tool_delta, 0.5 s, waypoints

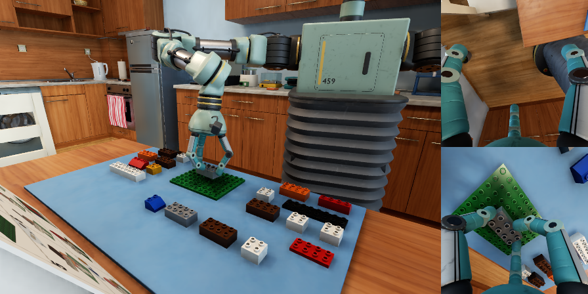R -41 243 576, -9 99 -13, -96 -5 26, 42, tips 0 -39 146, 5 3 136, -35 24 147. L 526 40 289, 0 100 0, -94 0 34, 142, tips 0 82 147, 71 -41 147, -71 -41 147. Base. Camera 1050, 0 31 95, 100 0 0

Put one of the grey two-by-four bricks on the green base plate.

R497504500499502484485t501528491i500500500m522466486 L500499500500500500500 B500500501
